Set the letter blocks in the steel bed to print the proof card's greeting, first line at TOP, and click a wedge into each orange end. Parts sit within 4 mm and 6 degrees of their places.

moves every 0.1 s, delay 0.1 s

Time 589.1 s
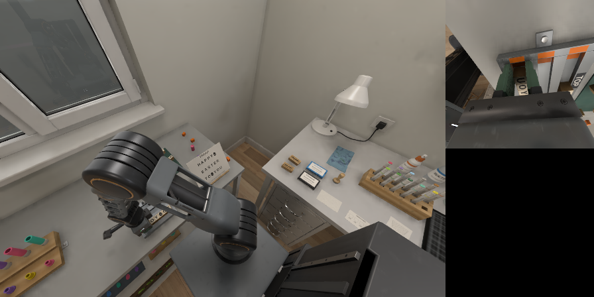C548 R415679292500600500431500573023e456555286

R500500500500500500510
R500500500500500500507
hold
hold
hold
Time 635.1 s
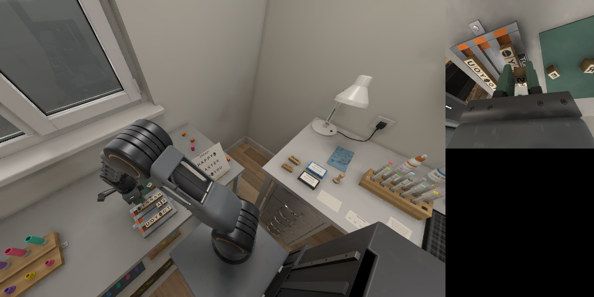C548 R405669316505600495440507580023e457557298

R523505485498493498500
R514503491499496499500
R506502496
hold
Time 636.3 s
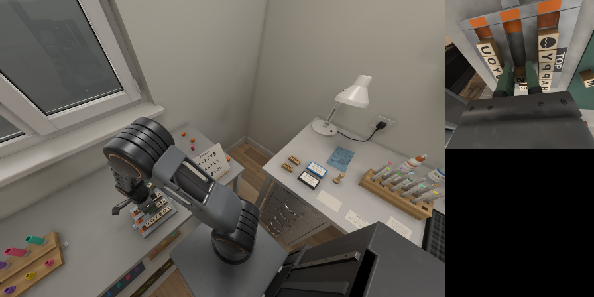C548 R417676310509599491431512572023e458556297

R499503501
R499503501501500501500
R500503501503500503500
R500504501505500505500
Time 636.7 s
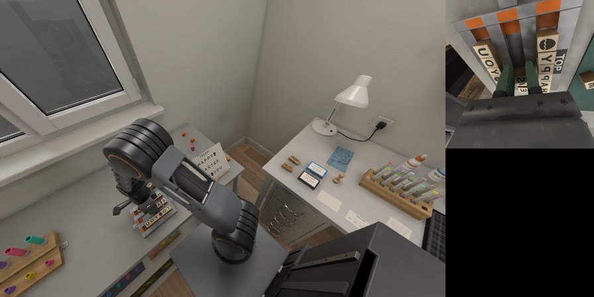C548 R417677310508599492431511572023e457557298

R501505501506500505500
R501504501505500505500
R502502502
R502500503
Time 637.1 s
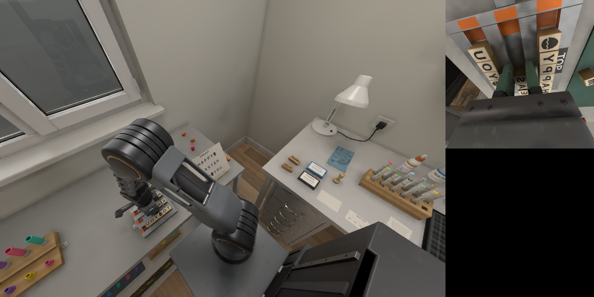C548 R417679310500600500431500572023e458556296

R501500502
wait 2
R500500501500500500510
R500500501500500500507
hold
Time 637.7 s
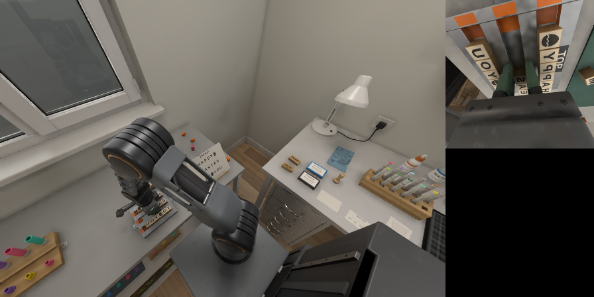C548 R418679311501600499431501572023e458556297

R500500500
hold
hold
hold
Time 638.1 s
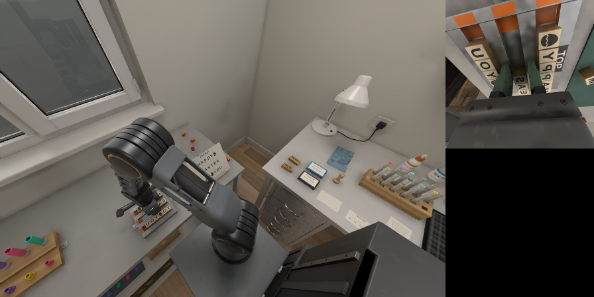C548 R418679311501600499431501572030e458556297

hold
R500493500
R500485501
R496483505500501500500
R490486512500503500500
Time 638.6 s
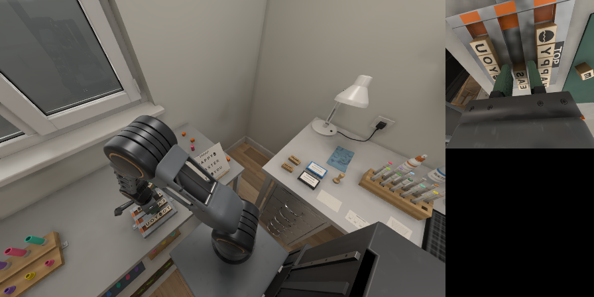C548 R418675311500600499431501573030e460554296

R483490521500505500500
R477493529500507500500
R471497536500509500500
R466500541500510500500
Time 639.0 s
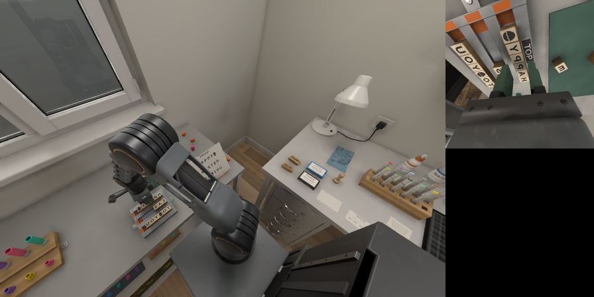C548 R409671322500600499438501578030e460555299

R465502543500510500500
R466502543501510500500
R465504542501510500500
R466506541500510501500
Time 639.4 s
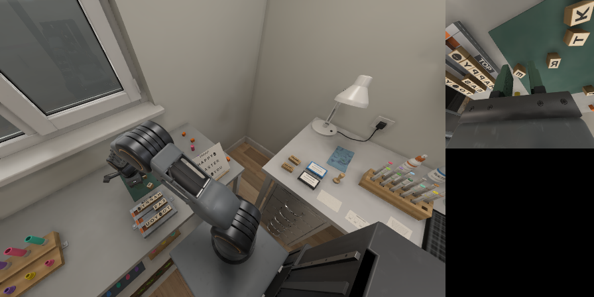C548 R393672341501600500451501587030e452566308

R470508536500509501500
R476507529501507501500
R483506520501504500500
R490504512500503500500
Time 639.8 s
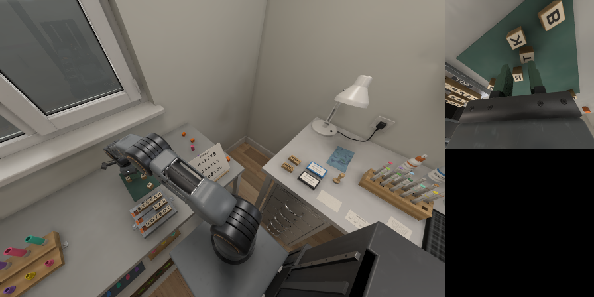C548 R381675355500600500462501592030e446583316

R496502505
R499500501
hold
hold
R500505500
